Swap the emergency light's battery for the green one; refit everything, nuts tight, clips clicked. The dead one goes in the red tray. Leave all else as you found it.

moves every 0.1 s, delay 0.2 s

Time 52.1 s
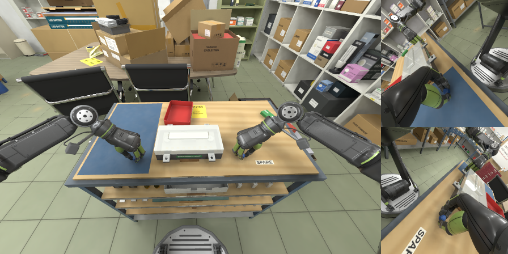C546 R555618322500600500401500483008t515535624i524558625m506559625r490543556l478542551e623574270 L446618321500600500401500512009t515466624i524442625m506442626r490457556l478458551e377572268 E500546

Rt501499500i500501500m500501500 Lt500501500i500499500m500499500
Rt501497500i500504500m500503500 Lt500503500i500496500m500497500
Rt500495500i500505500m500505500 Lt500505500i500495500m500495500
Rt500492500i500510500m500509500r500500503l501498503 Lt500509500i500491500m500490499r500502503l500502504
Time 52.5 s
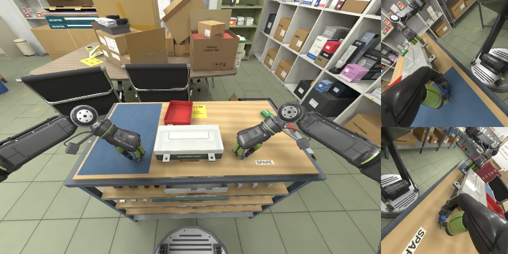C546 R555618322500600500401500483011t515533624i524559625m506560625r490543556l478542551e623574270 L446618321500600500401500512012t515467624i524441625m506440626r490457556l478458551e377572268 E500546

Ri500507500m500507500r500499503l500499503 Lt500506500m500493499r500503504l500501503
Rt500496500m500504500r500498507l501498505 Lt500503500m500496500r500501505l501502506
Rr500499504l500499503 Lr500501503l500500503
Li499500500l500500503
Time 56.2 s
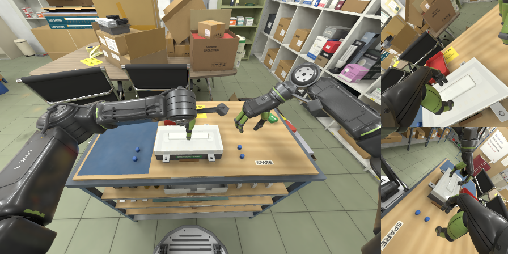C546 R557595337500600499400500497042t515518624i524575625m507576625r490541566l479540559e618567280 L500596336500600500502500400046t515484624i524423625m506423626r490460566l479461560e424561309 E500546

hold
hold
L499505499
L499510499
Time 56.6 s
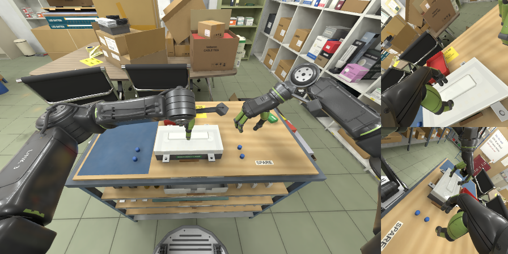C546 R557595337500600499400500497042t515518624i524575625m507576625r490541566l479540559e618567280 L499596336500600500502500400046t515484624i524423625m506423626r490460566l479461560e424561309 E500546

L499511499
L499509499501499500500
L499506499
L500502499500500500500
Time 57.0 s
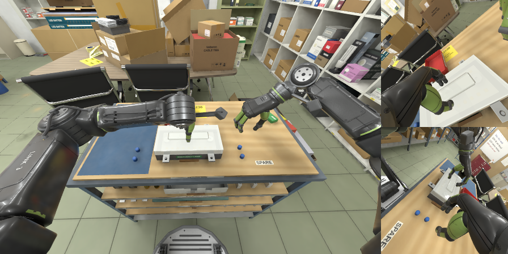C546 R557595337500600499400500497042t515518624i524575625m507576625r490541566l479540559e618567280 L499600337500600500502500400046t515484624i524423625m506423626r490460566l479461560e423563309 E500546

hold
Lt500495500i500504500m501505500
hold
Lt500495500i500504500m500505500
Lt500496500i500504500m500505500
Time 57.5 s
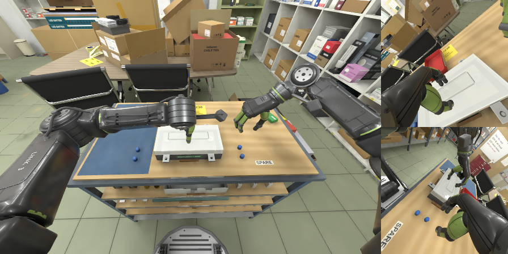C546 R557595337500600499400500497042t515518624i524575625m507576625r490541566l479540559e618567280 L499601337500600500502500400044t515483624i524424625m506424625r490460566l479461560e424564309 E500546

Lt500501500i500504500m499500500
Lt500495499i500501500m500502499
Lt501483496i499506498m500507497r500500498l500500498
Lt503471492i499511497m500513496r500500497l501500497
Lt503469490i499514496m499514495
Li499515497m499515496r500500497l501499497
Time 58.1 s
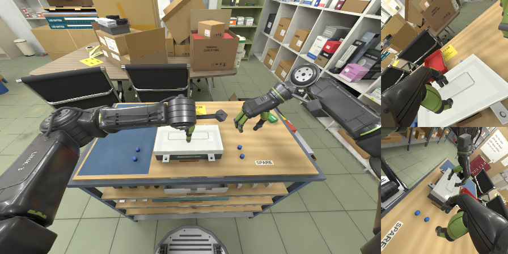C546 R557595337500600499400500497042t515518624i524575625m507576625r490541566l479540559e618567280 L499601337500600500502500400036t515479624i524428625m506428625r490460565l479461559e424564309 E500546

Lm499515495r500500497
Ll500500498
Lt503470490r500500497l500500498
hold
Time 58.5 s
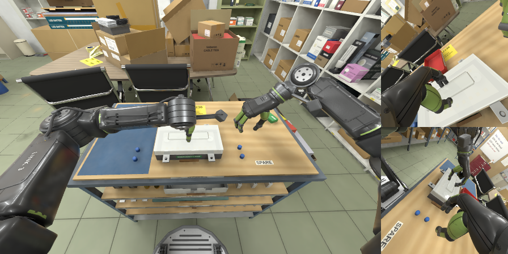C546 R557595337500600499400500497042t515518624i524575625m507576625r490541566l479540559e618567280 L499601337500600500502500400034t515478624i524429625m506429625r490460561l479460555e424564309 E500546

Lr500499497l500499498
L499495499
L499488499
L499486499i498515496r499499499l500499498
L499490498
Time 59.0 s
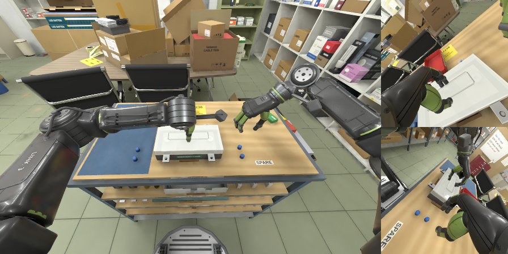C546 R557595337500600499400500497042t515518624i524575625m507576625r490541566l479540559e617567280 L499601337500600500502500400034t515478624i524429625m506428625r490459558l479460553e424564309 E500546

L499494498
Lr500499499
hold
hold
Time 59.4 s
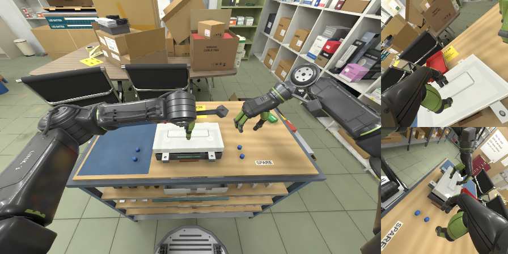C546 R557595337500600499400500497042t515518624i524575625m507576625r490541566l479540559e618567280 L499597336500600500502500400034t515478624i523428625m506428625r490458557l478459551e424562309 E500546

L494490503
L486484508
L473488516
L461496524e468496488
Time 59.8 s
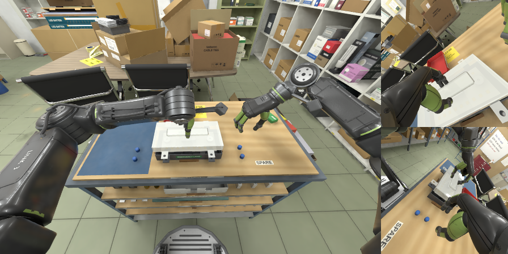C546 R557595337500600499400500497042t515518624i524575625m507576625r490541566l479540559e617567280 L498594338500600500502500400034t515478624i523428625m506428625r490458556l478459551e423562309 E500546

L455499528e463499484
L455499529501500500500e466501483
L456498529e472499484
L455499528e474500484
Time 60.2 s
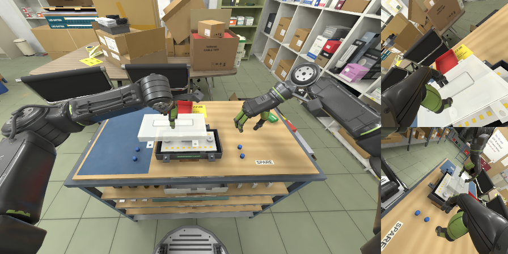C546 R557594337500600499400500497042t515518624i524575625m507576625r490541566l479540559e618567280 L482593348500600500502500400034t515478624i523428625m506428625r490458556l478459551e411560305 E500546

L455498528e476499484
R497498499 L455499529
R486499499 L456498529
R473501498 L456499528
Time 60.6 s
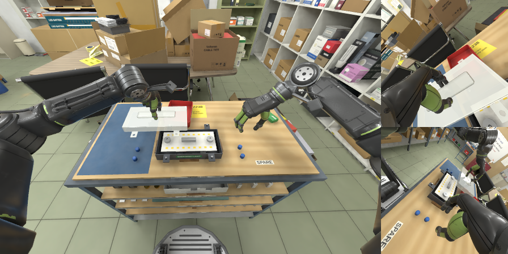C546 R557594337500600499400500497042t515518624i524575625m507576625r490541566l479540559e618567280 L463593361499600500502500400034t515478624i523428625m506428625r490458556l478459551e400559298 E500546

R460502497 L456499528
R451502497 L455499529501500499500
R448502497e477503522 L456499528
R449503497e476502521 L458501527
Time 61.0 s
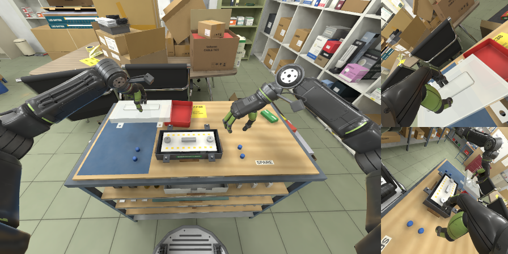C546 R544595337500600499400500497042t515518624i524575625m507576625r490541566l479540559e614568285 L444593374500600500502500400034t515478624i523428625m506428625r490458556l478459551e394560293 E500546

R459508497e478505517 L468511520
R469514497e483509511 L479523513
R484520498e491510504 L491530506t502470491m500515495r500499500
R496520498 L499528501
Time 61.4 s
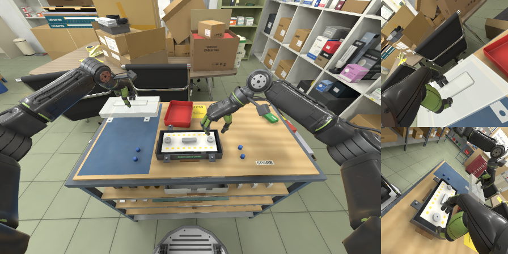C546 R525598336500600499400500497042t515518624i524575625m507576625r490541566l479540559e605570293 L428598385501600500502500400034t515478624i523428625m506428625r490458556l478459551e394560292 E500546

R502513498 L502521498
L502514498
R501499499 L501506499
L501502498
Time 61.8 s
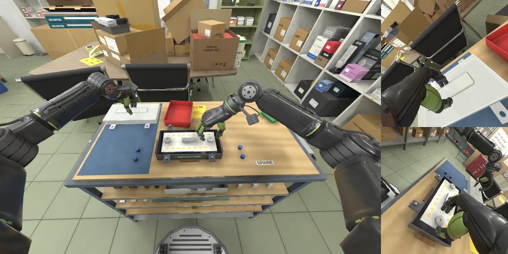C546 R522605336500600499400500497042t515518624i524575625m507576625r490541566l479540559e602573294 L427609386500600501502501400034t515478624i524429625m507428625r490457556l478459551e394566292 E500546

hold
L501499499
hold
hold
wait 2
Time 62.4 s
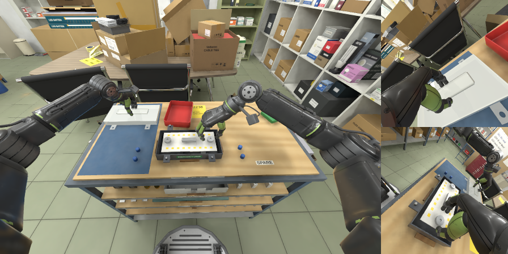C546 R522605336500600500400500497042t515518624i524575625m507576625r490541566l479540559e602573294 L427611386500600501502501400034t515477624i524429625m507428625r490457556l478459551e394567292 E500546

R501499499
R502499499
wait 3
Lt501485497i499508499m500508498
Lt499500500i500501500m500501500
Lt500502500i500498500m500498500
Lt500503500i500496500m500496500
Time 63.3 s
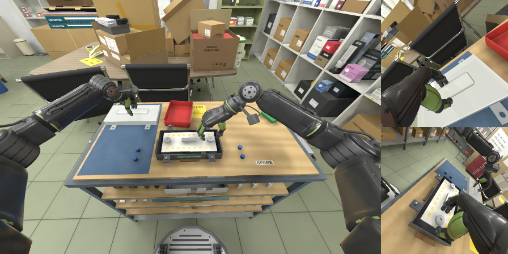C546 R522605336500600500400500497042t515518624i524575625m507576625r490541566l479540559e603573294 L427611386500600501502501400035t515478624i524428625m507428625r490457556l478459551e394567292 E500546

Li500497500m500497500
Li500499500m500499500
L500494499i500501500
L500484499
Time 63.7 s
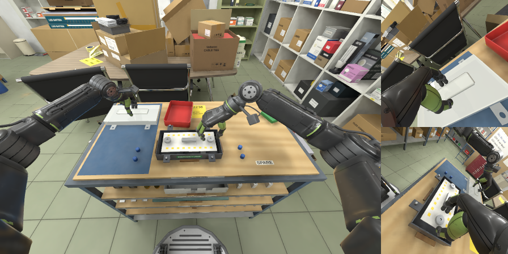C546 R522605336500600500400500497042t515518624i524575625m507576625r490541566l479540559e603573294 L427611386500600501502501400041t515481624i524425625m507425625r490457556l478459551e394567292 E500546

L502474498t500501500m500501500r500501502l500501501
L504470495r500502504l500501503e499486502
L511473489500507500500i500499500m500499500r500502507l501502507
L520481480500519500500m500499500
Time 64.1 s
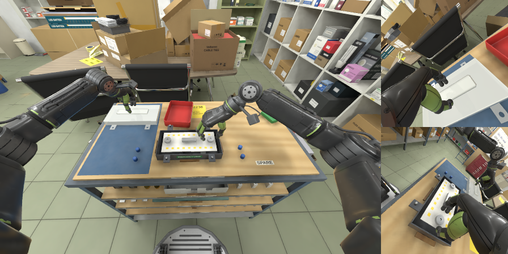C546 R522605336500600500400500497042t515518624i524575625m507576625r490541566l479540559e603573294 L427604386500600501502501400041t514482624i524426625m507425625r490458557l478459551e394565292 E500546

L528489472500527500500l500500503
L534495466500531500500r500500502l500500502
L536498464500532500500r500500502l500500502
L537498463500532500500
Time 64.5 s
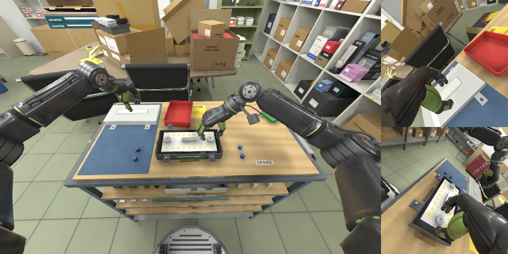C546 R522605336500600500400500497042t515518624i524575625m507576625r490541566l479540559e603573294 L437597376500600501473501404042t514482624i524425625m507425625r490459563l478461557e391561289 E500546

L537497463500533500500e499501499
L538498463500533500500r500501501e501501501
L537499464499532500500
L537499464499532500500
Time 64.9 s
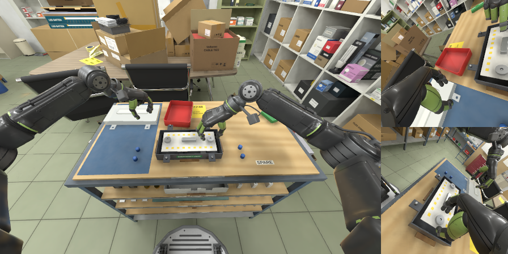C546 R522605336500600500400500497042t515518624i524575625m507576625r490541566l479540559e602573294 L452596361499600501431500428042t514482624i524425625m507425625r490459565l478461559e388563287 E500546

L537499463499532499500
L537498463500532499500
L534501467500529500500
L527508474499524500500
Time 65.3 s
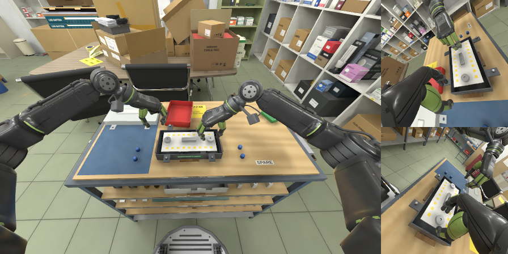C546 R522605336500600500400500497042t515518624i524575625m507576625r490541566l479540559e602573294 L468596346500600501405500467042t514482624i524425625m507425625r490460566l479461559e391564289 E500546

L517515483499515500500
L507518492500506500500
L501515497e500504499
L499509499
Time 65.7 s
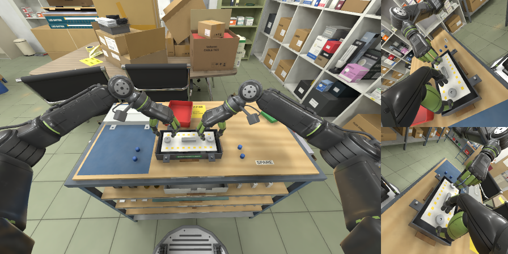C546 R522605336500600500400500497042t515518624i524575625m507576625r490541566l479540559e602573294 L477601336500600500400500497042t514482624i524425625m507425625r490460566l479461559e396568293 E500546

hold
hold
hold
hold
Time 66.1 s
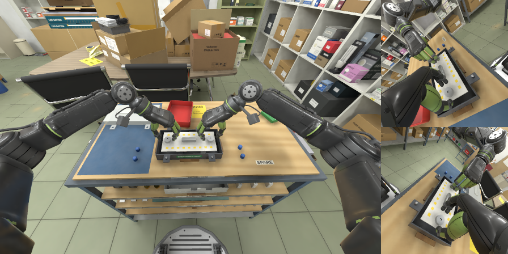C546 R522605336500600500400500497042t515518624i524575625m507576625r490541566l479540559e602573294 L477604336500600500400500497042t514482624i524425625m507425625r490460566l479461559e396569293 E500546

L501499499
hold
L502499499
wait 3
R501506499500501500500 L500506499500501500500
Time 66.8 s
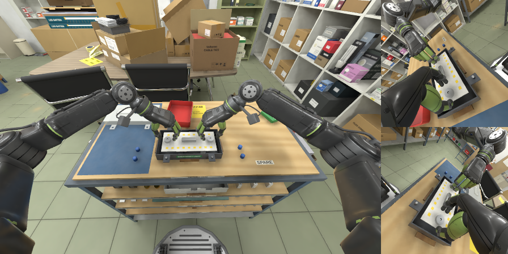C546 R522605336500600500400500497042t515518624i524575625m507576625r490541566l479540559e602573294 L478604336500600500400500497042t514482624i524425625m507425625r490460566l479461559e396569293 E500546

R501511499t500505500i500496500m500495500 L500512499t501495500i500505500m500505500
R501509499501501500500 L500509499
Rt500505500m500495500 L500502499t500495500i500505500m500505500
Rt500504500i500496500m500495500 Lt500495500i500505500m500505500
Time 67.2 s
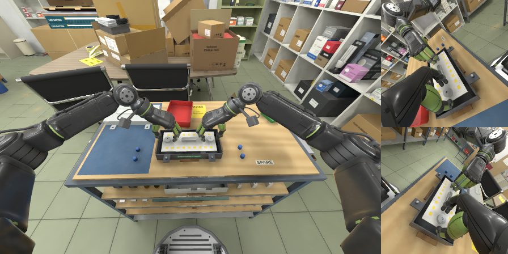C546 R522608336500600499400500498040t515519624i524574625m507575625r490541566l479540559e603574293 L478607336500600500400500498041t515481624i524426625m507426625r490460566l479461559e396570293 E500546

Rt500503500m500495500 Lt500496500i500505500m500505500
Rt500503500i500496500m500495500 L500499499499500500500t500496500i500505500m500505500
Rt500504500i500496500m500495500 Lt500495500i500505500m500505500
Rm500495500 Lt500499500i500505500m500505500
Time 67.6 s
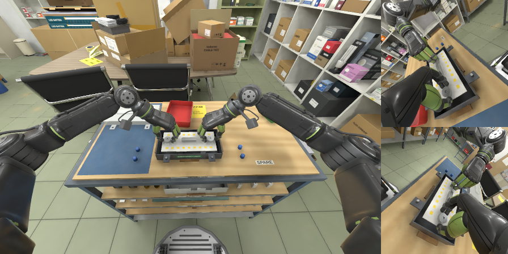C546 R522609336500600500400500498029t515525624i524569625m507568625r490541566l479540559e603575293 L478608336500600500400500498027t515475625i524433626m507433625r490460566l479461559e396571293 E500546

Rt500504500i500496500m499500500 Li500506500m500506500
Rt500499500i500496501 Lt501490497i499504498m499504498
Lt502473491i498510496m499510495r500500498l500500498
Rt500509498i499498499m500494498 Lt504460483i497516493m499516491r500500497l501500497
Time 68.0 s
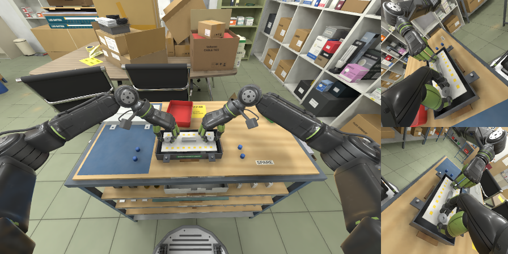C546 R522608336500600500400500498023t515527624i524565625m507565626r490541566l479540559e603575293 L478608336500600499400500498022t515475625i524438626m507437626r490460566l479461559e396571293 E500546

R500499499t502524492i498491496m500487495r500500498l500500498 Lt505458480i497519492m499518490r500500497
Rt502527491i498489495m500487495r500500497 Lt504462483i497519493m499518491r500500497l501499497
R500499499500498500500t503527490i498488496m500487495l501500497 L501498499501498500500t502470489i498515495m499515494r500500497
R500498499500489500500t503528489m499486494r500500497 L501498499501489500500t502468487i498516494m499516493r500500497l500500498
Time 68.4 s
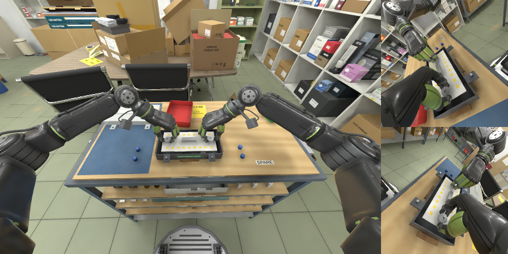C546 R523609336500600500400500498020t515528624i524563625m506563625r490541565l479540559e603575293 L478608336500600499400500498018t516471624i523438625m507437625r490460563l479461557e396571293 E500546

R500498499500478500500t503529489i498487496r500500497l501501498 L500498500500479500500t502463483i498517493m499518491r500500497l500500498
R499499499500472500500i498486495l500500498 L500499500500472500500t503464484m499517491l500500498
R499499499500470500500m500485494r500500497l500500498 L500499499500470500500t503468487i497514495m498516493r500499497l500499498
R500499499500469500500t502533486i497484494m500484493l500500498 L500499499500469500500t504467486m497517492l500499498
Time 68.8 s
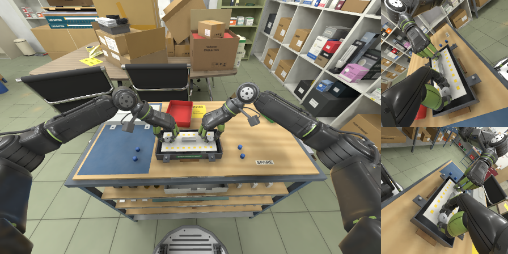C546 R523609336500600500402500482018t516530624i524564625m505563625r490541561l479540556e600575295 L478608336500600500402500482018t515471624i524439625m507437625r490460560l479460554e394571291 E500546

R500499498500468500500t503537482i497483493m500483491r500501497l500501498 L500499500500469500500t505468487m498517492
R500499498500469500500t503539482i497482493m500482491l500501498e476491514 L500499500500469500500t504469488i498514495m500516493r499499499l500499499
R499499499500469500500l500501498 L500499500500468500500t505465485i498516493m500518491
R499499498500469499500t502538481r499501498e475486513 L500499499500469500500t504466486i498515494m499517492r500499499
